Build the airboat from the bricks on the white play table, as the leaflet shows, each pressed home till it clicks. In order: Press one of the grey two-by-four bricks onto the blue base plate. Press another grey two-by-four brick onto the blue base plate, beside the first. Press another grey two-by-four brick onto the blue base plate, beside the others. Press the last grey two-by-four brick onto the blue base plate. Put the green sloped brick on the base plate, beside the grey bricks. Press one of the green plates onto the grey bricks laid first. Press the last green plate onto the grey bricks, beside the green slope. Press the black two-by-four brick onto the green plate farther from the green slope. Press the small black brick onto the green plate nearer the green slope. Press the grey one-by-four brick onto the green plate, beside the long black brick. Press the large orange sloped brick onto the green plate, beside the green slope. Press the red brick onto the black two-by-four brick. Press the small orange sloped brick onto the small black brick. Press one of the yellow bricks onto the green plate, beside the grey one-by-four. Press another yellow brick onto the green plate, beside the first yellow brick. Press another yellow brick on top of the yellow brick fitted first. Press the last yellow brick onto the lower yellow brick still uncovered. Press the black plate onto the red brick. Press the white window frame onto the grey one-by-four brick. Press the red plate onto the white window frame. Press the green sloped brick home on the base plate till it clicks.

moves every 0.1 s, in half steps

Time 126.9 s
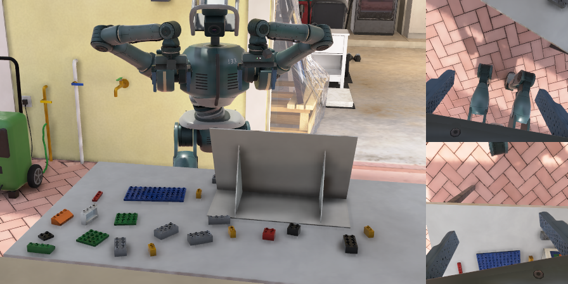C519 R463613726500600500600500510110e397571759 L541611724501600500400500491110e603570764

hold
B503500502
B512499507
B525498514
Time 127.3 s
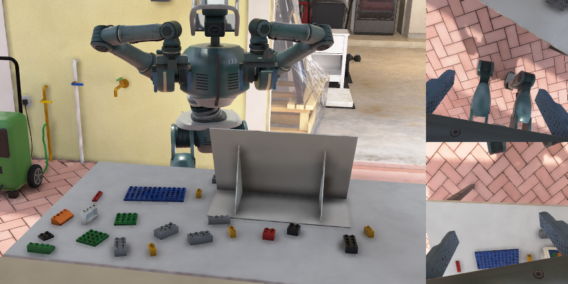C519 R464613723500600500599500511110e398571756 L542611722501600499401500489110e604570763

B538496521
B548496527
B556496532
B561496535
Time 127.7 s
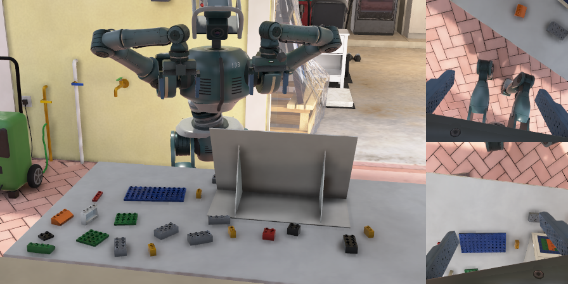C519 R472613702500600500598500518110e404571729 L550611707501600499402501482110e609570751

B564495537
B564495537
B563496536
B556496532
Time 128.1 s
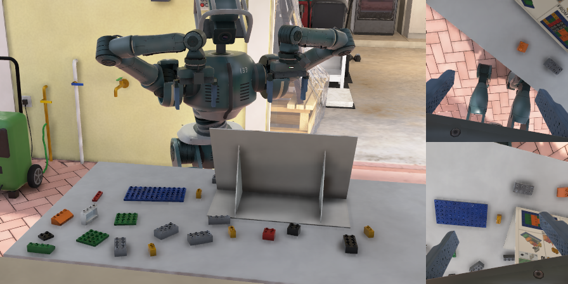C519 R488613668500600500595500530110e415571691 L565611682501600500404500470110e617570736

B550496529
B540497523
B529498517
B517498510
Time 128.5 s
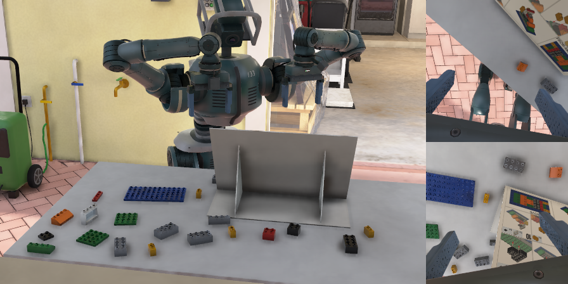C519 R499613651500600500593500536110e426571667 L574611671500600500407500464110e623570726

hold
hold
hold
hold
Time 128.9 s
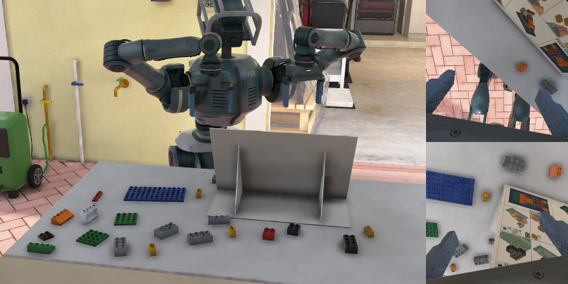C519 R498613651500600500593500536110e426571665 L574611671501600500407500464110e623570725

hold
hold
hold
R500508500e500508500 L500508500e500508500
R500520500e500520500 L500520500e500520500
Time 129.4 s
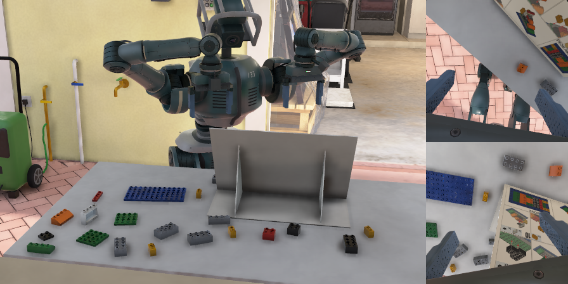C519 R498614651500600500593500536110e426571665 L574612671501600500407500464110e623570725

R500530500e500530500 L500530500e500530500
R500530500e500530500 L500530500e500530500
R500516500e500518500 L500516500e500518500
hold
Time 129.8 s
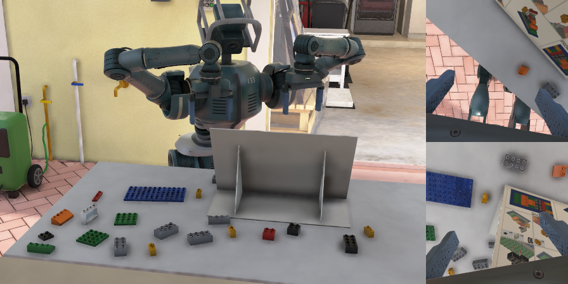C519 R498619651500600500593500536110e426577665 L574617670501600500407500464110e624576725

hold
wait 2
E494501
E473504
E441509
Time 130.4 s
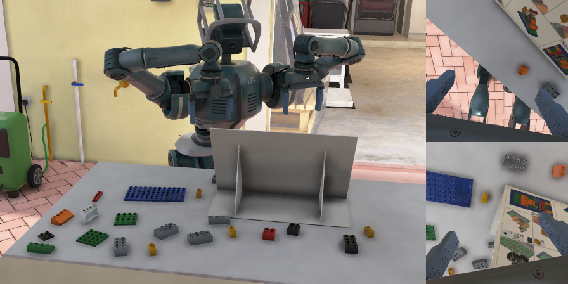C519 R499619651500600500593500536110e426577665 L574617670501600500407500464110e624576725

E411514
E396517
E402516
E428512
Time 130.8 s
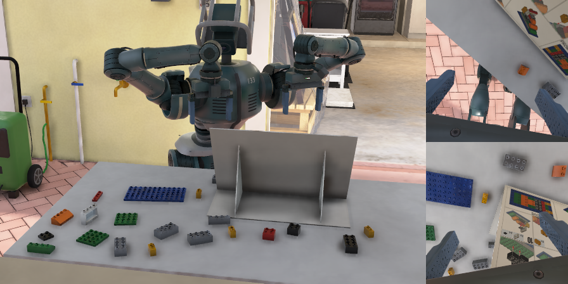C519 R498619651500600500593500536110e426577665 L574617670501600500407500464110e624576725

hold
hold
hold
hold
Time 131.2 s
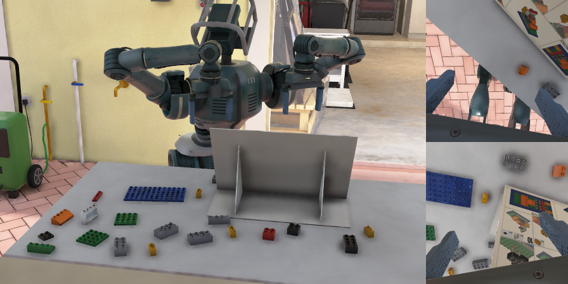C519 R498619651500600500593500536110e426577665 L574617670501600500407500464110e624576725

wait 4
R497502499500502500500 L503502501
R482504496499514498500 L511506513
R466508493499528496500 L519518523
R459510491499536496500 L518546521
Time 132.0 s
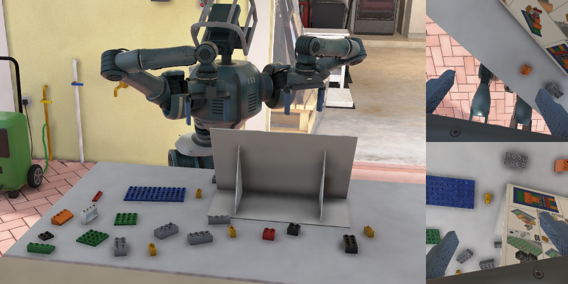C519 R495620650502600499596499526110e422579666 L576619673501600500407500464110e626577728

R459512487499538496466 L513574512
R462512484499538498500 L506592506e520532502
R464510483499538498500 L503590503
R466510480499538498500e472514516 L503582503
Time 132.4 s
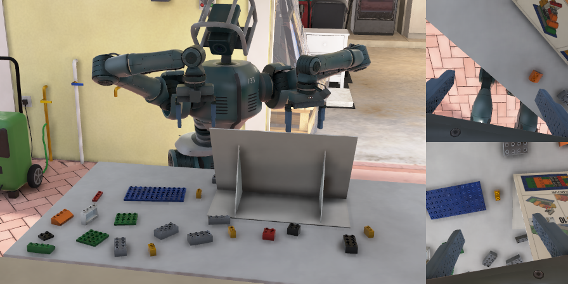C519 R487623647504600498600496498089e415583669 L578636675501600500407501464110e630584728

R467512478499538496500e476512515 L501570502501500502500
R471512476499536496500 L498552501
R474512475499536498500 L500536500
R477514472501538497500 L500518500
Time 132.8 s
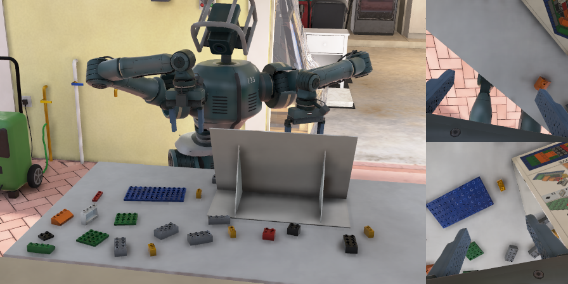C519 R480625642505600496596494471076e410586672 L578648675500600500407500464110e632589727

R479514471501538497500
R481514471499536498500 L500500500
R484514467499536498500
R488516466499536498500
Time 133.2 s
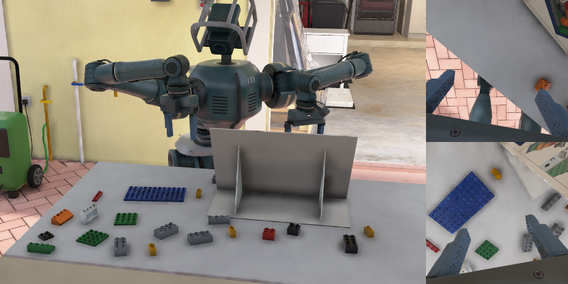C519 R477628636506600495584492446076e409589672 L578649675500600500407500464110e632589727

R490516465499538498500e500500500
R493518467501538497500e504498499
R496516463501536496500e505500496
R498518463499536496500
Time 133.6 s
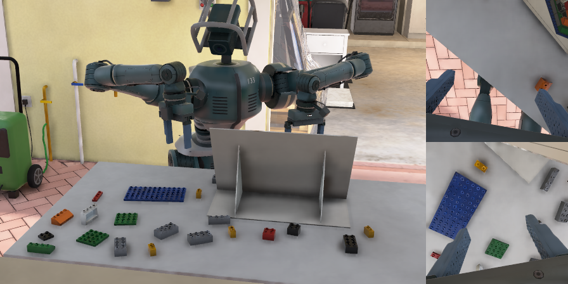C519 R475631629507600495568492427076e409589671 L578649675500600500407500464110e632589727

R499520462499538498500
R502522463499536498500
R504522463499536496500
R506522462499538496500
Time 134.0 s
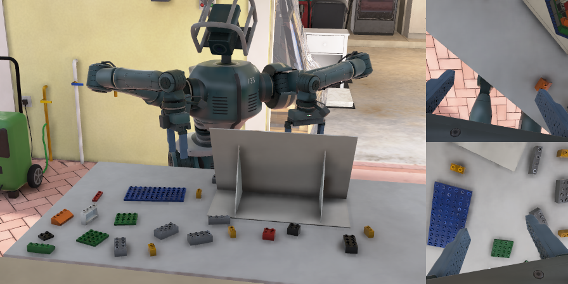C519 R475636620507599492542490410076e412589669 L578649675500600500407500464110e632589727

R510522461501538496500
R511524460501536497500
R512524462499536496500e524492483
R512526462499536496500
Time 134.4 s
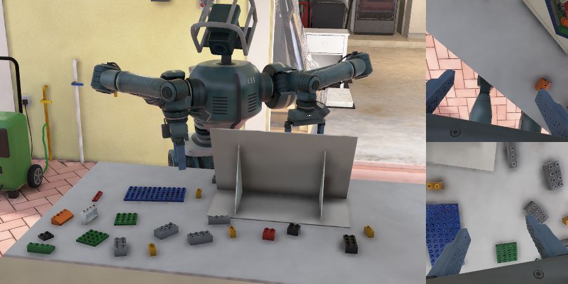C519 R477641613507599492519490402076e417588665 L578649675500600500407500464110e632589727

R512526462499536496500
R515528463499536496500
R516528462499538496500
R518528462498538494500
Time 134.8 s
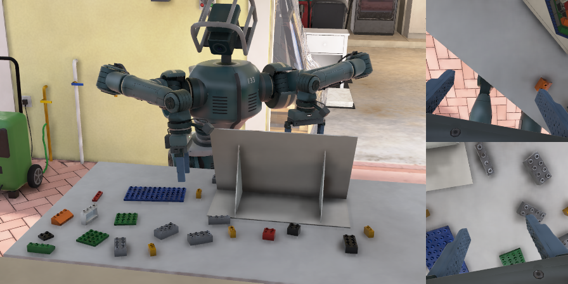C519 R480646604507599489491490401076e423589661 L578649675500600500407500464110e632589727

R519528464498536494500e524518479
R517530464500536494500e524520479
R519530464500536494500e529514479
R519530464498538494500
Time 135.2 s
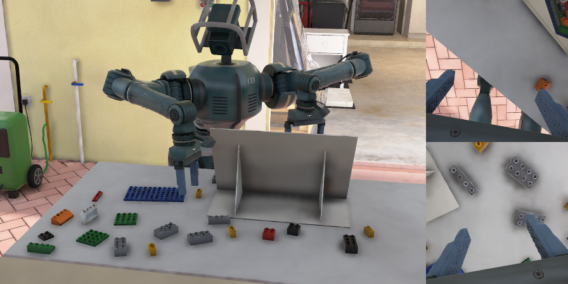C519 R484653595508599487461491408076e428592656 L578649675500600500407500464110e632589727

R520530466498538494500
R518530466498536494500
R518530466500536494500
R515530465500536494500
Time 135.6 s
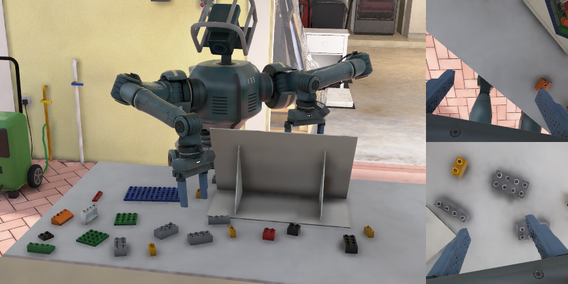C519 R488660588508598484436493423076e435595652 L578649675500600500407500464110e632589727

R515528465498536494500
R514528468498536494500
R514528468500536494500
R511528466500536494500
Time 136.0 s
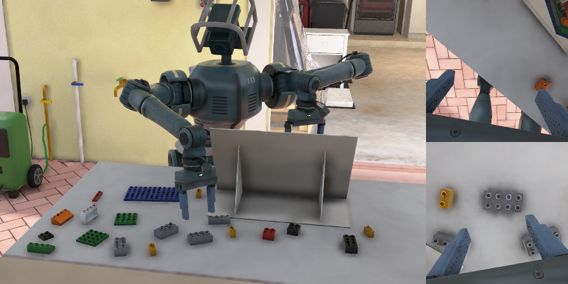C519 R491666581508598482418496443076e443598649 L578649675500600500407500464110e632589727

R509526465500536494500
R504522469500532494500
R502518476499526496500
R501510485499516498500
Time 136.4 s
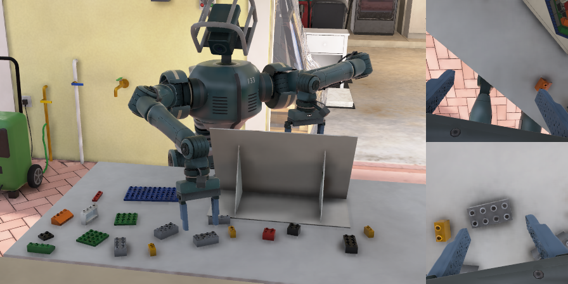C519 R493671574507598481407500464076e449603646 L578649675500600500407500464110e632589727

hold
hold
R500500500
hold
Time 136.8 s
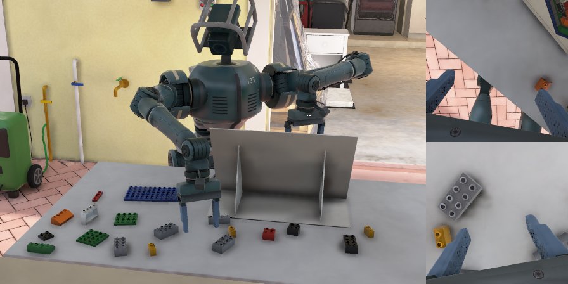C519 R493671573507598481406500467076e450603646 L578649675500600500407500464110e632589727

hold
R479492495497502499500
R452484489496506499500
R421482481491508499500
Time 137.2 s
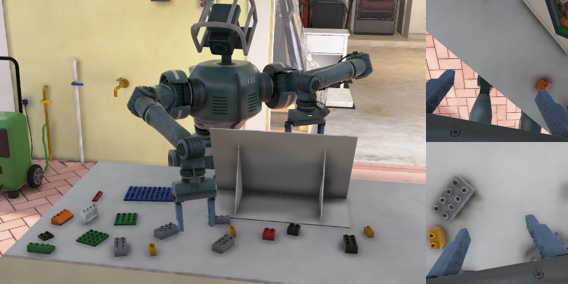C519 R490670573507598479405500468076e447602647 L578649675500600500407500464110e632589727

R405490478491508499469
R394496476491510499500
R393498474490510497500
R391498475490510497500
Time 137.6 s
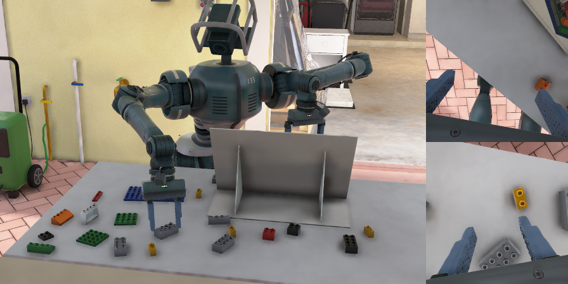C519 R469668568507596473403499474059e434603651 L578649675500600500407500464110e632589727

R394502476490508497500
R401504478491508499500
R415508481493508498500
R438512486493506498500
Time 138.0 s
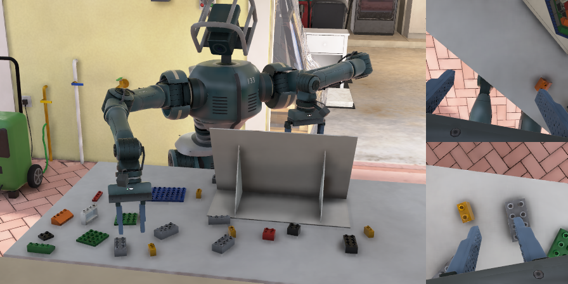C519 R445669562507594465402500481045e426606654 L578649675500600500407500464110e632589727

R461514490496504499500
R482510496
R495504498
hold
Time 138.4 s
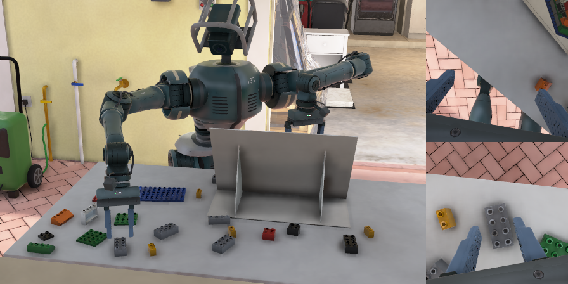C519 R440671561506593463401500483045e425608654 L578649675500600500407500464110e632589727

hold
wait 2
R498518501
R498536501
R498538501500498500500
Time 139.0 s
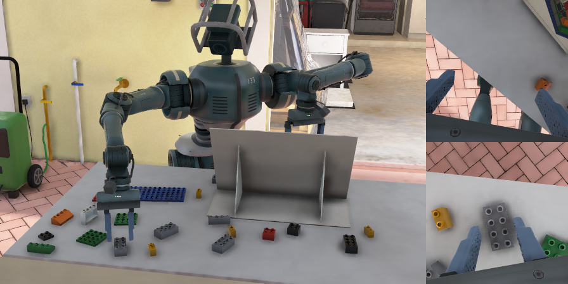C519 R440675561506593464401500483045e425610654 L578649675500600500407500464110e632589727

R499522498
R498510501
R500504500
hold
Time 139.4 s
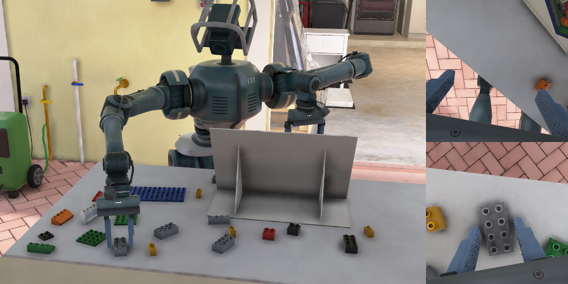C519 R440678561507593463402500482045e425611654 L578649675500600500407500464110e632589727

R500500500500500500460
R500500500500500500460
R500500500500500500460
R500500500500500500464
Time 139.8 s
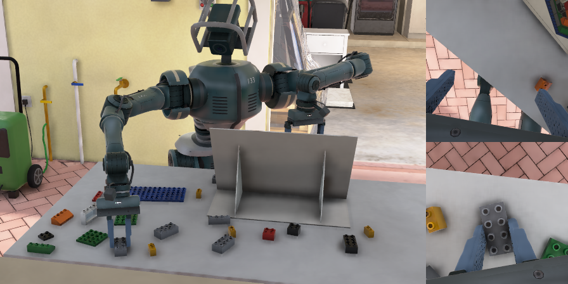C519 R440678561507593463402500482031e425611654 L578649675500600500407500464110e632589727

hold
hold
R501496502
R503478508500490500500
R507458519500480500500
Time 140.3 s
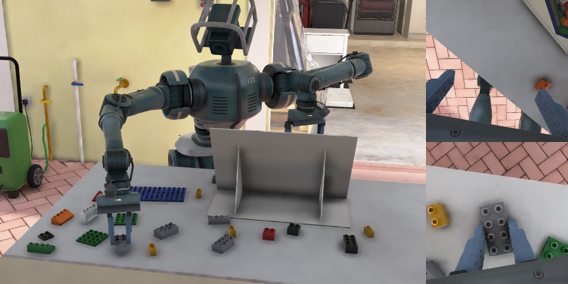C519 R440675562508593463403500477031e424611654 L578649675500600500407500464110e632589727

R515454542500472500500
R522460562500466500500
R524476574502464499500
R527486582502462499500
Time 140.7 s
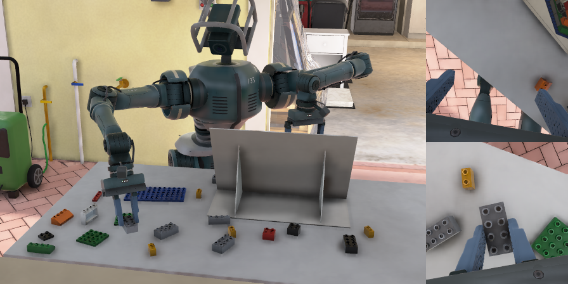C519 R445668576517593466411499454031e413606663 L578649675500600500407500464110e632589727

R527494582502462499500
R527498582502464499500
R527502584502464499500
R528502586502464499500
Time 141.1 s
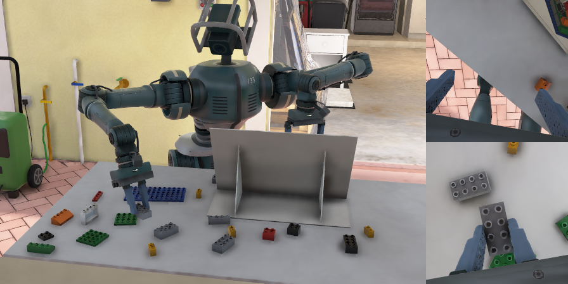C519 R451667594525593472427499432031e402609673 L578649675500600500407500464110e632589727

R527502584502464499500
R527500584502462499500
R527500584502462499500
R527502584502464499500
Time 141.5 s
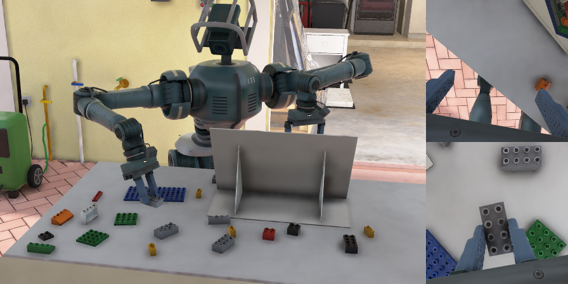C519 R456667609531593479445499417031e396612681 L578649675500600500407500464110e632589727

R528502586502464499500
R525502584502464499500
R525504582502464499500
R525508584502462499500
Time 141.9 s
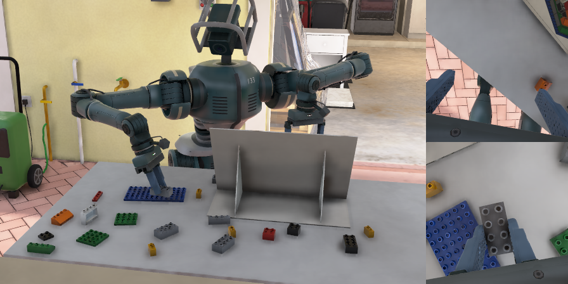C519 R462668629536593489472499404031e391616689 L578649675500600500407500464110e632589727

R523516579502464499500
R519524567502468499500
R514528546502476499500
R507526527500484500500
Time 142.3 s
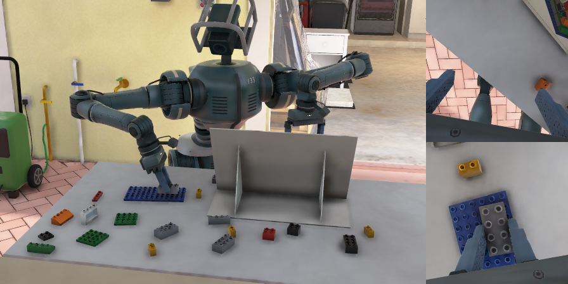C519 R466673642538593497493500400031e390618693 L578649675500600500407500464110e632589727

R504518511500492500500
hold
hold
hold
R500502500501498502500
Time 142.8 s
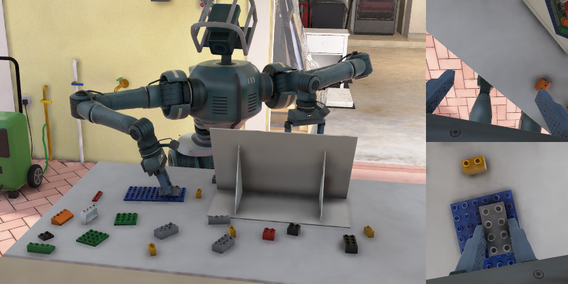C519 R466674643538593498495500400031e390618693 L578649675500600500407500464110e632589727

R503508501
R503510501498498501500
R501510502
R500514500
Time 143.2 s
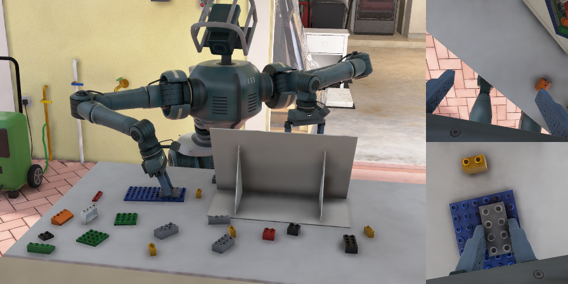C519 R467676643537593498497499400031e390618693 L578649675500600500407500464110e632589727

R500522500
R500530500
R498534501
R498516501
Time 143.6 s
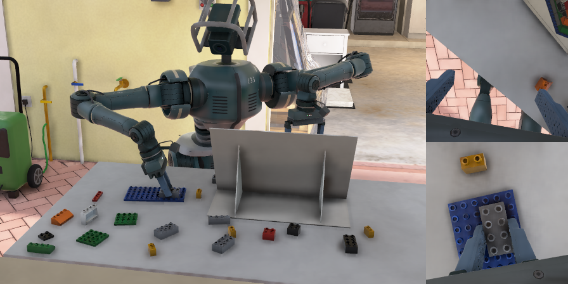C519 R467677643538592497497498400031e390618693 L578649675500600500407500464110e632589727

R498502501
R500498500
hold
hold
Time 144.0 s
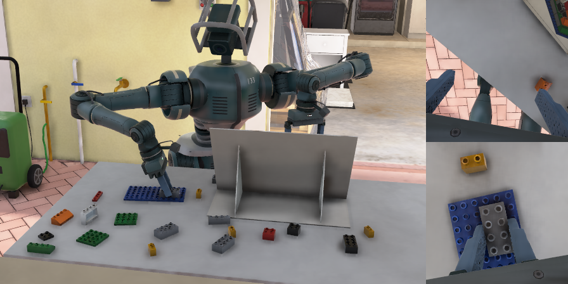C519 R467676643537593498497499400031e390618692 L578649675500600500407500464110e632589727

hold
R500500500
R500502500500500500510
R500502500500500500509
hold
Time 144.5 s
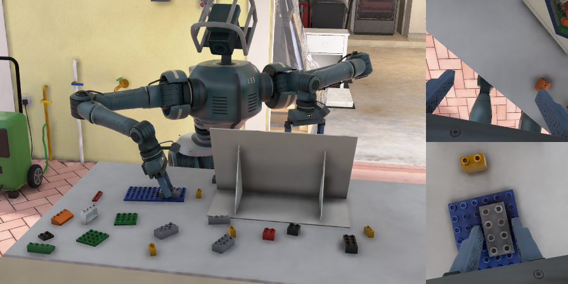C519 R467677643537593498497499400040e390618692 L578649675500600500407500464110e632589727

hold
R500498500
R499478498
R506458492500504500500
R521456463501510502500
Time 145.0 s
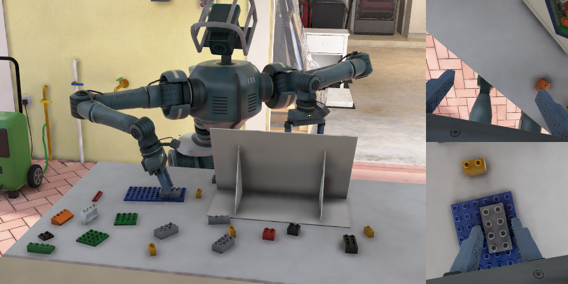C519 R467672642537593498496499400040e390617692 L578649675500600500407500464110e632589727

R536466432501514502500
R545482416501516502500
R549492411500518500537
R549498409500520500500e555470428
